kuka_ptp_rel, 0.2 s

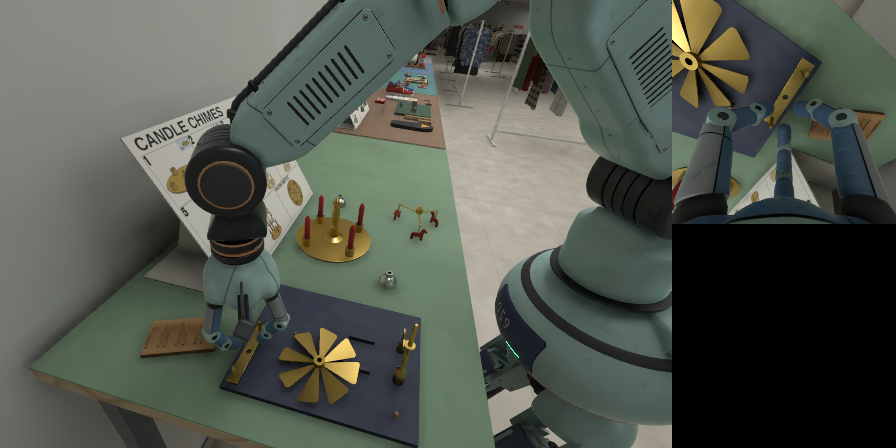R joints -10 38 89 -2 45 25, 534 96 37, 0 0 -100, 97 -24 0, 26, tips 0 -21 146, 18 10 146, -18 10 146. Torso joints 282. Base. Camera 440 390 423, -5 -84 -55, -100 1 8

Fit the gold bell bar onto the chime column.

PTP_REL {A1 0.02, A2 0.96, A3 0.06, A4 -0.03, A5 -1.03, A6 0.03}
GRIP(26.4)
